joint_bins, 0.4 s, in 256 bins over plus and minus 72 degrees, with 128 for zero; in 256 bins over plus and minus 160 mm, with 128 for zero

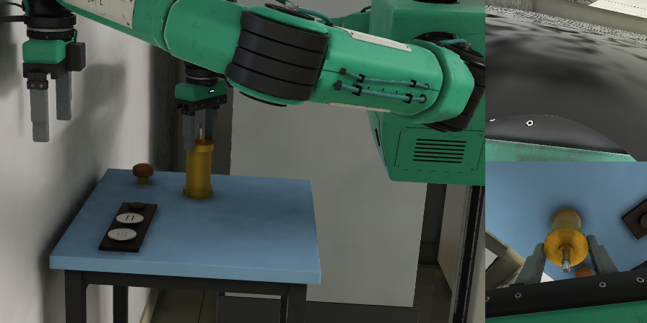R joints 79 36 -78 120 -95 99 116, 471 -105 113, 0 0 -100, 54 84 0, 56. L joints 109 50 -96 85 101 -99 35, 640 353 261, 0 0 -100, 0 -100 0, 110. Torso joints 542. Camera 335 1450 557, 3 -95 -30, -100 -4 4

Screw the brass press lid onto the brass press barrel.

126 127 131 128 127 130 198 108 128 128 128 128 128 128 128 255 128
